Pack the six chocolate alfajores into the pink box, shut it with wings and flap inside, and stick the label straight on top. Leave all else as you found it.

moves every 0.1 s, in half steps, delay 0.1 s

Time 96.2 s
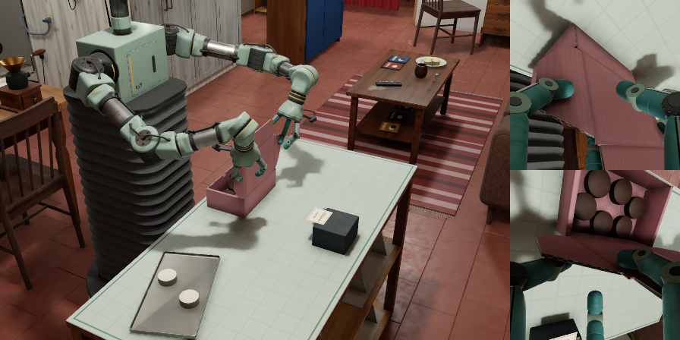C530 R493725637507588546571463559051t500467647i530516646m471517647e419688613 L520725689465588468576507435051t500533647i529484647m471482647e503676768

R487496503499552496500 L489496509497448497500i499499500e490542554
R487498506502552496500i497501500 L488496507496448495500
R486498509503552495500i496502500 L486498509495448497500i498498500m500503500
R486498511502552493500 L485498507493448498500i498497500m500504500
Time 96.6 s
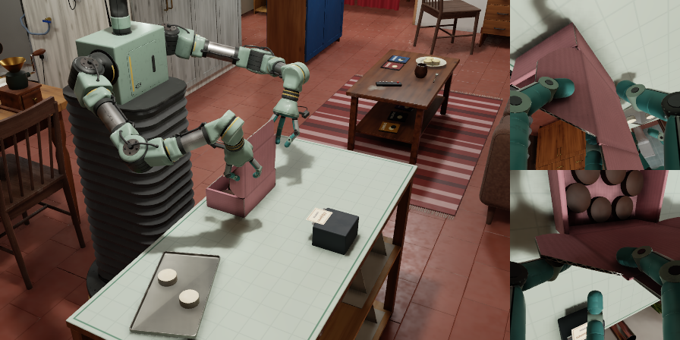C530 R491725637520588543583461541051t500467646i531515647m471517647e413692610 L520725690476588460589504455051t500533647i530485647m472481647e502680775

R487498513504550492500i496503500 L484498505492448499500
R487498516505550491500t500499500i496503500 L483498504489450499500i498497500
R487498516507550489500i497504500 L481498502487450500500i498496500m498503500
R488500517510550490500 L480500501486450501500m497503500
